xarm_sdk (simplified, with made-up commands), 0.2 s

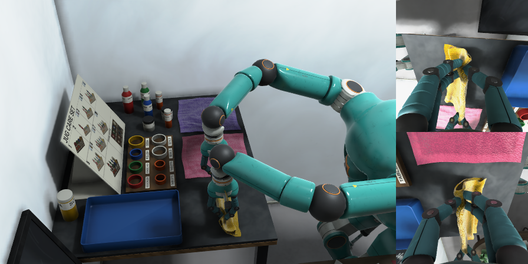R 615 -89 85, -3 1 -100, -100 7 3, 0, tips 0 -8 146, 12 8 147, -12 7 148. L 625 94 85, -3 -1 -100, 100 -7 -3, 0, tips 0 9 147, 12 -6 147, -12 -6 147. Base. Camera 828 978 1110, -12 -78 -61, -99 17 -3
right.set_servo_cartesian([614.6, -89.3, 85.1, 178.3, 0.5, -94.2])
right.set_gripper_position(0)
right.move_thumb(0.0, -7.9, 146.5)
right.move_index(11.5, 7.6, 147.2)
right.move_middle(-11.5, 6.9, 147.7)
left.set_servo_cartesian([625.3, 94.3, 85.3, -178.1, 0.5, 85.9])
left.set_gripper_position(0)
left.move_thumb(0.0, 8.7, 146.6)
left.move_index(11.5, -6.0, 146.9)
left.move_middle(-11.5, -5.7, 147.3)
base.move(0.0, 0.0, 0.0)

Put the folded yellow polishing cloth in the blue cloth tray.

right.set_servo_cartesian([603.0, -88.2, 106.7, 179.0, 0.4, -93.9])
right.move_thumb(0.0, 10.2, 137.4)
right.move_index(11.5, -5.9, 141.4)
right.move_middle(-11.5, -7.3, 140.8)
left.set_servo_cartesian([613.4, 95.1, 107.5, -179.1, 0.3, 85.8])
left.move_thumb(0.0, -9.5, 138.0)
left.move_index(11.5, 6.3, 141.0)
left.move_middle(-11.5, 8.2, 141.1)
base.move(0.2, 0.0, 0.0)
